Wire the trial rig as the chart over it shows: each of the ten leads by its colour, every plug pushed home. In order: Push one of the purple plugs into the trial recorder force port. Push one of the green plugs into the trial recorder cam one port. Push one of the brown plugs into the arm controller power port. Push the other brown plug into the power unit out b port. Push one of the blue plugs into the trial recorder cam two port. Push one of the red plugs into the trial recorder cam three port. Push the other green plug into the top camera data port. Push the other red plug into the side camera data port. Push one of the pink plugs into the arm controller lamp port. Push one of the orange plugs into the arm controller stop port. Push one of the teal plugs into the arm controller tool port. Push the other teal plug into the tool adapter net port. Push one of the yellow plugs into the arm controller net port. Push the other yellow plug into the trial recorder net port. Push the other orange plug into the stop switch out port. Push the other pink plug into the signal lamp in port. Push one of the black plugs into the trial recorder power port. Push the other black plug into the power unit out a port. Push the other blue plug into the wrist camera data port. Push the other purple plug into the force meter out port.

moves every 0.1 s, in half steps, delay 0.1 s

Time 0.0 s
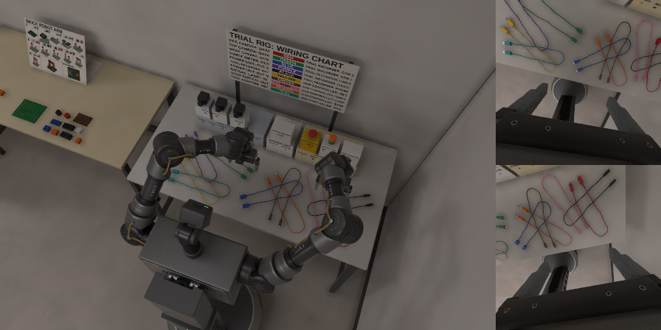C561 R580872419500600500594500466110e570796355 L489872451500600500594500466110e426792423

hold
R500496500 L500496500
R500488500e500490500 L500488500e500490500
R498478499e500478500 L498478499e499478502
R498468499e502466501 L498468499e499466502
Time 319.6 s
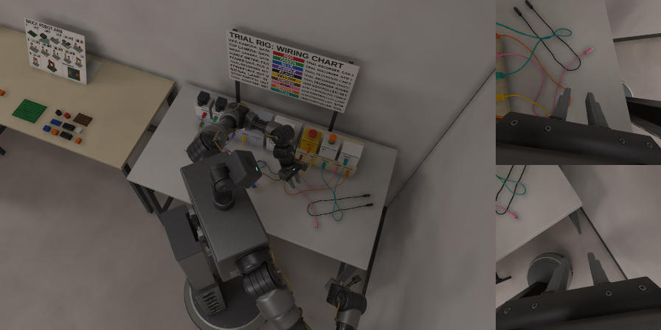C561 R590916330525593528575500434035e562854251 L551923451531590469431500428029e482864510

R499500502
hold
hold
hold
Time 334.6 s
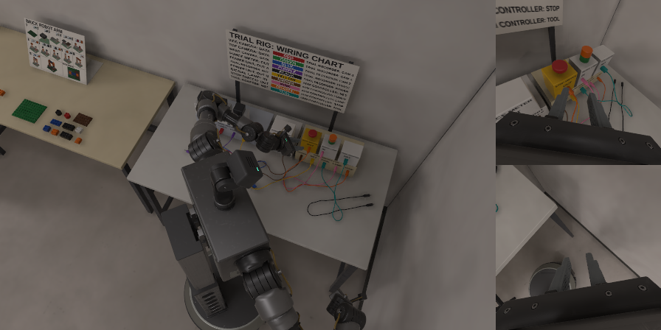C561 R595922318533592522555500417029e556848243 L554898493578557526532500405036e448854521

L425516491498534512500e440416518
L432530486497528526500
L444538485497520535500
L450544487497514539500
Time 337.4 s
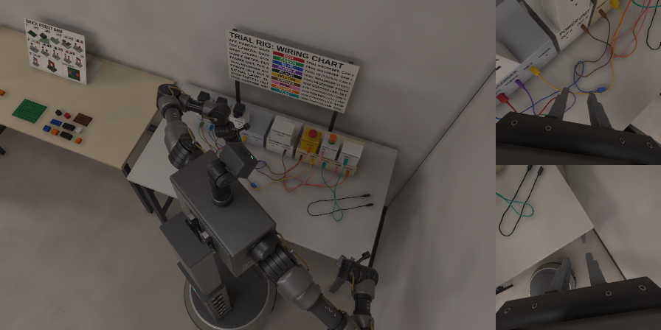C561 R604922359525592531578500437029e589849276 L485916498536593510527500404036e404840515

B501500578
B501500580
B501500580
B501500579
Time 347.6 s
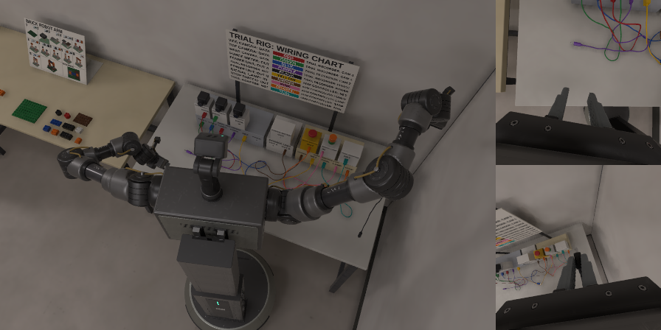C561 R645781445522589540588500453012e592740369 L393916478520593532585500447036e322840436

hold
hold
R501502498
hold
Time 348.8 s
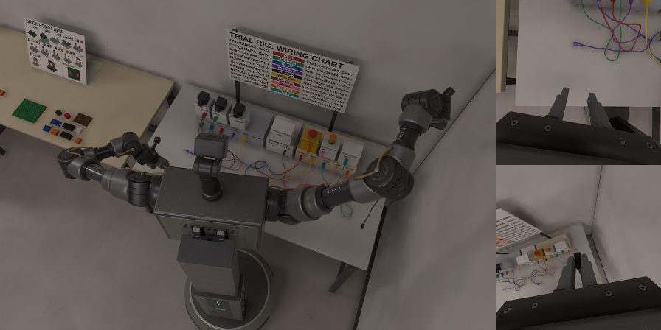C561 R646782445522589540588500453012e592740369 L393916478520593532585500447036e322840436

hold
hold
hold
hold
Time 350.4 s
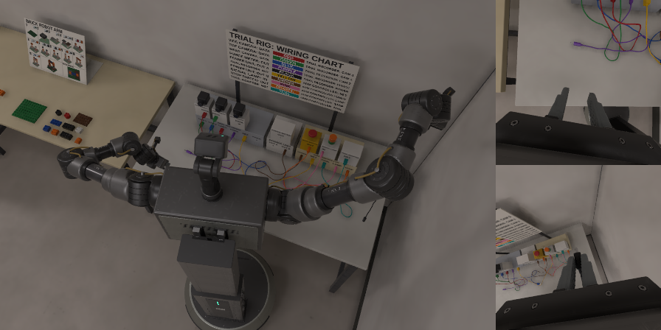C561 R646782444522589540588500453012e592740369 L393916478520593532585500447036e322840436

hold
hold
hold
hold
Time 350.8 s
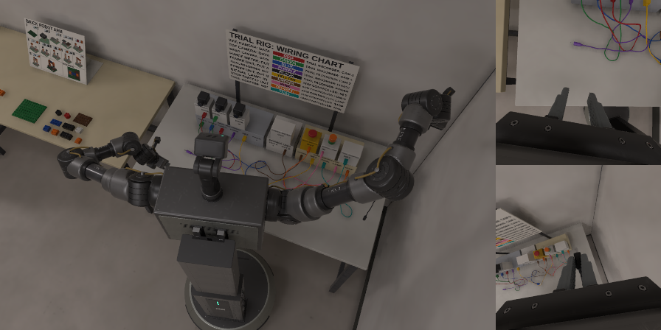C561 R646782444522589540588500453012e592740369 L393916478520593532585500447036e322840436

hold
hold
hold
hold
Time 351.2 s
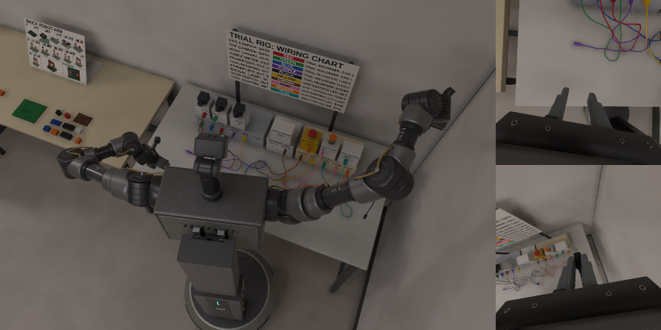C561 R646782444522589540588500453012e592740369 L393916478520593532585500447036e322840436

hold
hold
hold
hold
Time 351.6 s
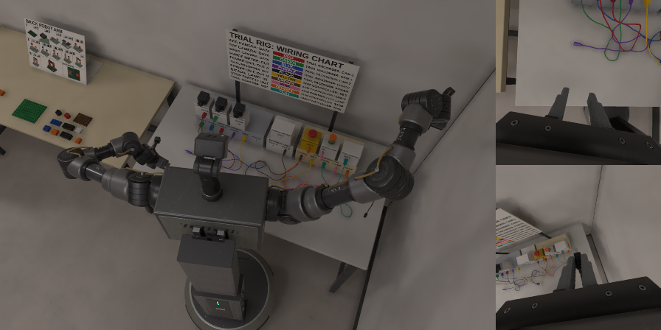C561 R646782444522589540588500453012e592740369 L393916478520593532585500447036e322840436

hold
hold
hold
R489500494504484497500
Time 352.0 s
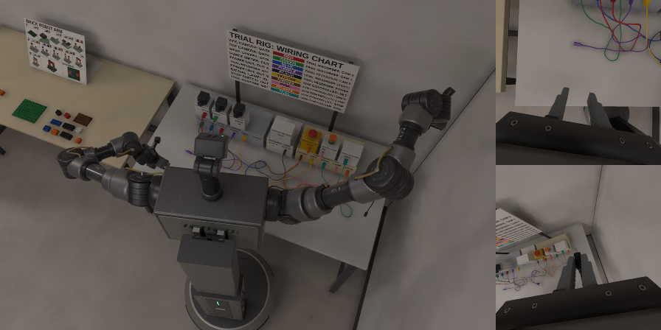C561 R646782444522589540588500453012e592740369 L393916478520593532585500447036e322840436

R478502486508470498500
R462506473514464496500
R451508464519466494500
R441510461523468495500
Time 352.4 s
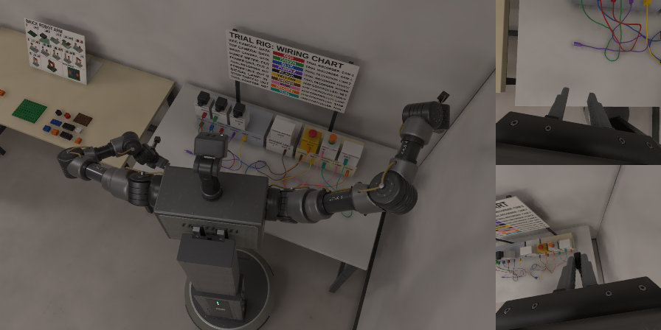C561 R640783441516585550596500471012e595744359 L393916478520593532585500447036e322840436

R435512460525468496500
R432514463526468498500
R431516464526470498500
R427518462527470501500
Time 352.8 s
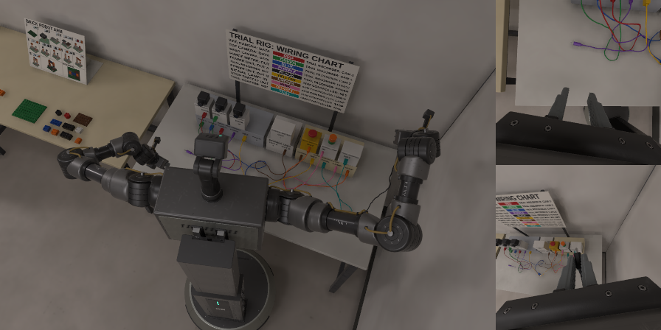C561 R627785433505574567600500492012e600761337 L393916478520593532585500447036e322840436

R424518463526468503500
R423518462526468503500
R422520464523468504500
R418522467522468505500
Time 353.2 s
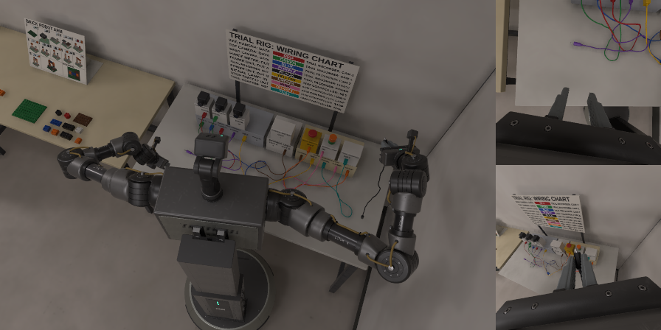C561 R612789426489559580599499514012e604785324 L393916478520593532585500447036e322840436

R418524471521466507500
R416528475519464508500
R417530480514462508500
R421534491510462508500
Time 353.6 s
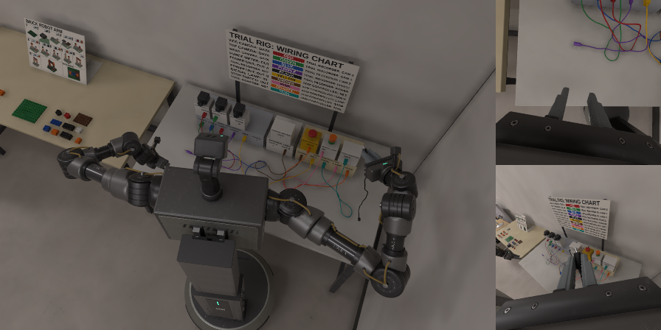C561 R594794420468546583593499537012e605806318 L393916478520593532585500447036e322840436

R426540503504460505500
R430548512499458502500
R435552519495460497500
R439560524491460495500e530500546
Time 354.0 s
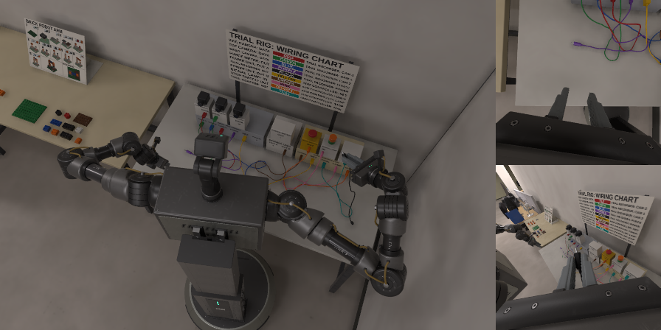C561 R579803421445543571579500562012e607817321 L393916478520593532585500447036e322840436

R442564523492462493500e533494552
R445568525491462491500e536486556
R450568525491464488500e534476562
R450576525490464485500
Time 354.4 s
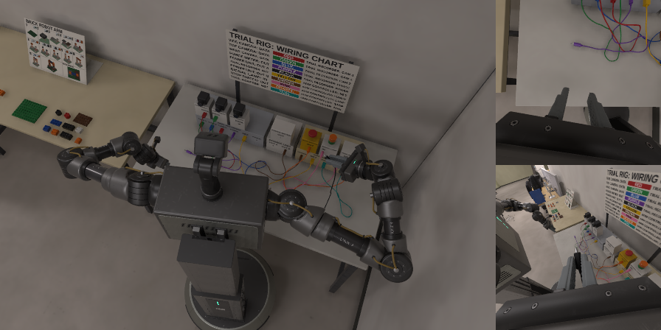C561 R566819427429552548556500583012e616815334 L393916478520593532585500447036e322840436

R450574530493464485500
R451578530493464485500
R453578531493466483500
R453582531494464481500
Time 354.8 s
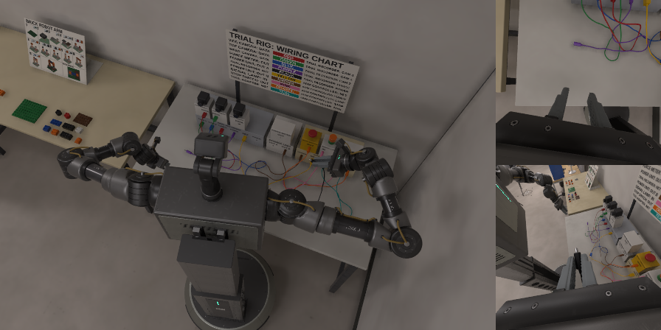C561 R557832433426561529536500593012e622811348 L393916478520593532585500447036e322840436

R456578531494466481500
R472550521498480487500
hold
R499500497501500498500
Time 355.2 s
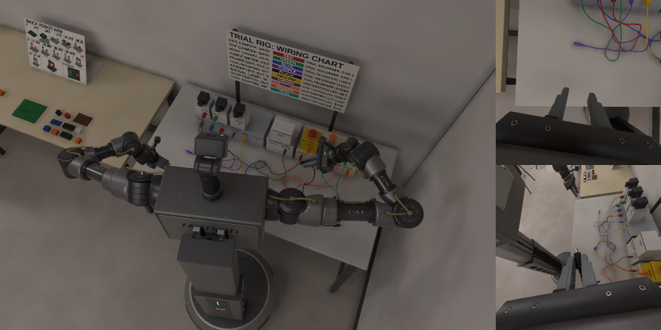C561 R550845439429569513518500598012e626810371 L393916478520593532585500447036e322840436

hold
hold
hold
hold
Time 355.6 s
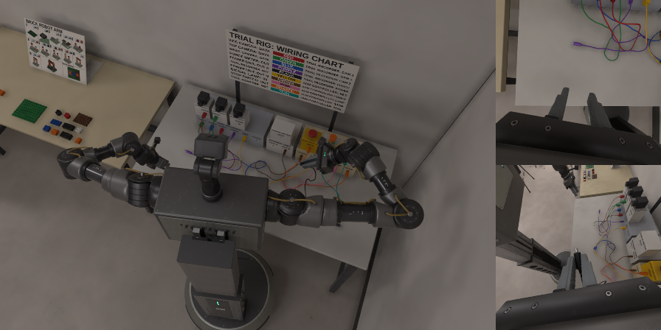C561 R550845438429569513518500598012e626810371 L393916478520593532585500447036e322840436

R500498504
R498498504
hold
R500500500
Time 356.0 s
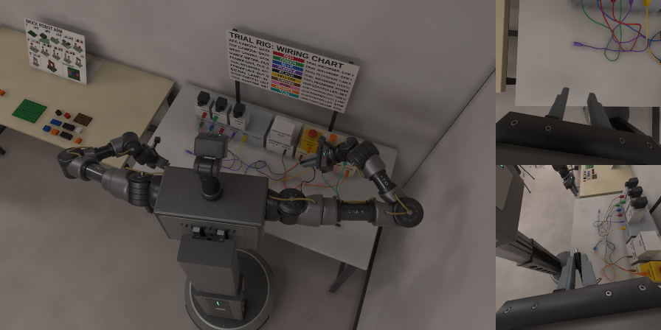C561 R550845438429569513518500598012e626810372 L393916478520593532585500447036e322840436

hold
hold
hold
R481536515498486492500
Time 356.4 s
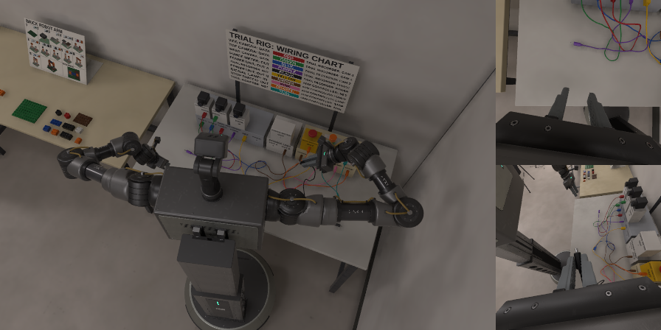C561 R550845439429569513518500598012e626810372 L393916478520593532585500447036e322840436

R462572532498472483500
R450594546498468478500
R450594550500470479500e477518642
R449594547502472480500
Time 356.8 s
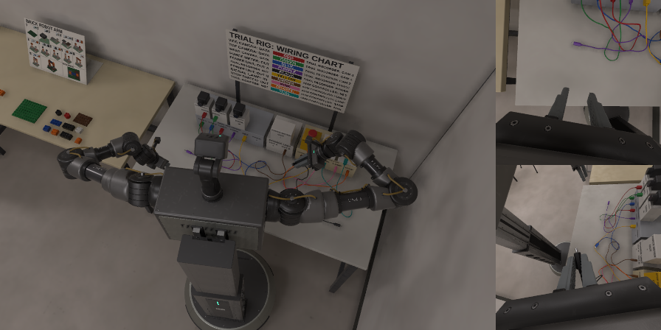C561 R541862447437577498497500600012e624813398 L393916478520593532585500447036e322840436

R448592545503474481500
R447590546503480486500
R444586552502488488500
R442582557502500492500
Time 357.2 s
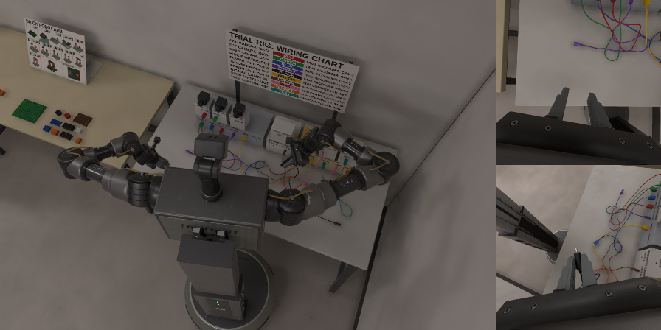C561 R532878455445583490483500599012e617818418 L393916478520593532585500447036e322840436

R437580561503510495500
R433572559502524496500
R432564558501534498500
R439552553503540499500
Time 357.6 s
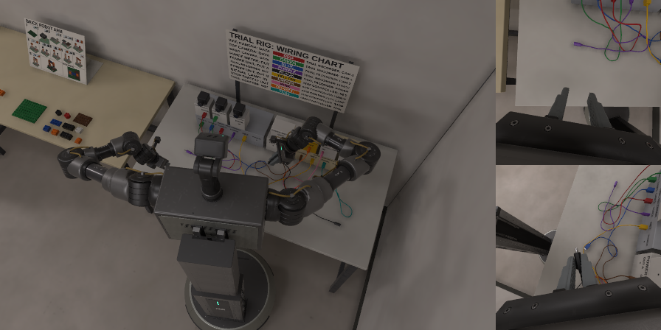C561 R518894467448585495492501600012e606829435 L393916478520593532585500447036e322840436

R446544548503542499500
R453538545500544500500
R459532541500544500500
R464528537500542500500
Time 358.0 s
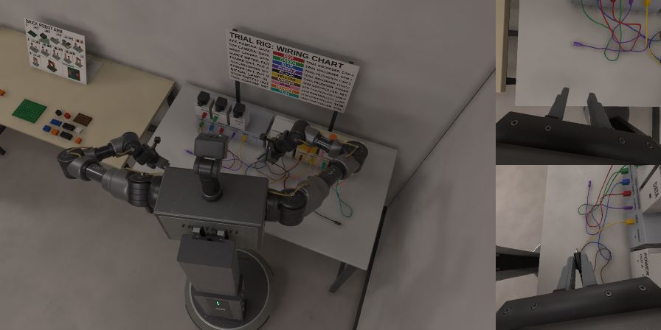C561 R507904477449585510521501598012e598838441 L393916478520593532585500447036e322840436

R466526536503542499500
R468526533501542498500e464524519
R471526532500542500500e464520519
R474526531500542500500
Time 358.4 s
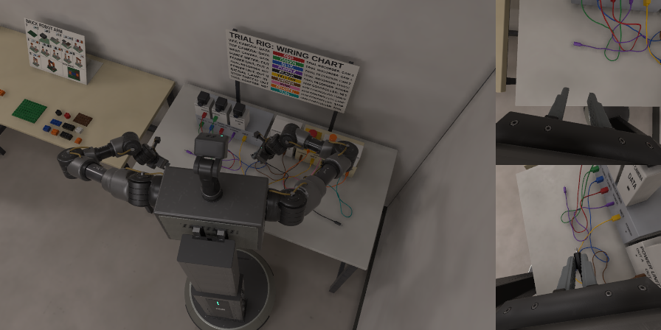C561 R500909484455586525548500588012e590844446 L393916478520593532585500447036e322840436

R477526529500540500500
R479524530500540500500
R482526529500540500500
R482526529501540498500
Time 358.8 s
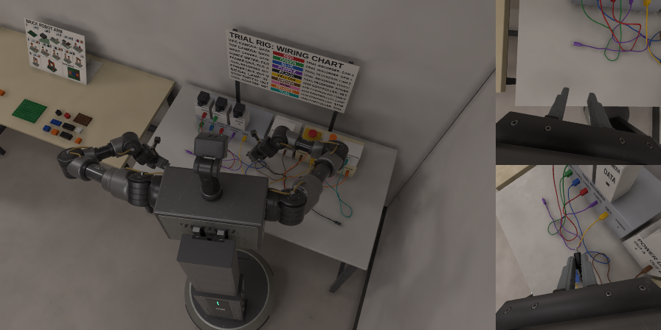C561 R495916491465586537574501567012e580850450 L393916478520593532585500447036e322840436

R485526528501540498500
R487528527501540498500
R489528528500542500500
R492530527500540500500
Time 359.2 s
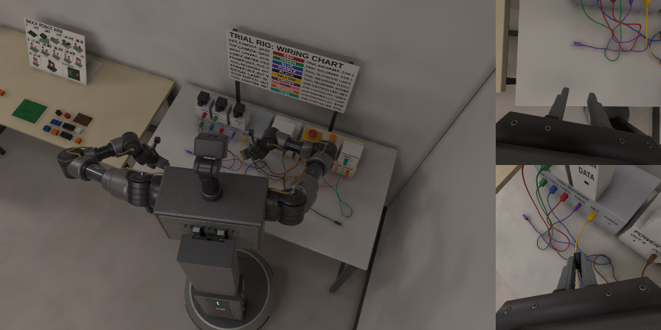C561 R493921497478586546590500544012e570855453 L393916478520593532585500447036e322840436

R496532528500540500500
R498534529500540500500e450520509
R500536530500540500500e450518509
R505542528501540498500
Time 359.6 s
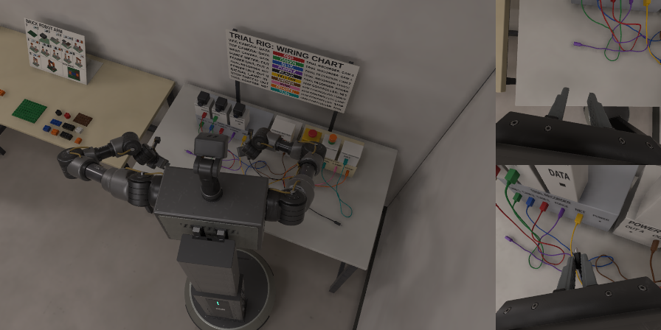C561 R492927503490586550598501520012e563859455 L393916478520593532585500447036e322840436

R511546531501540498500
R516554538500542500500
R519564545500542500500
R523568554500540500500
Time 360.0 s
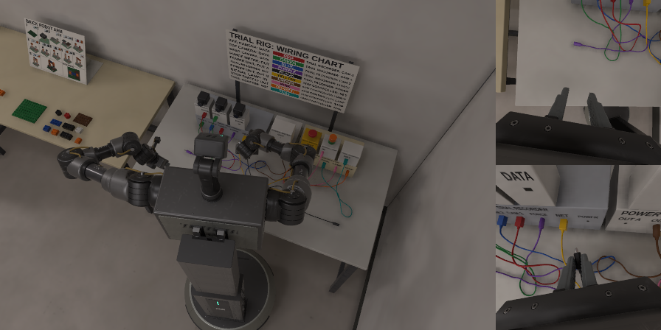C561 R495940511507586550599500486012e550865455 L393916478520593532585500447036e322840436

R525564559500536500500e443506505
R522546555500530500500
R519524545500522500500
R512510532
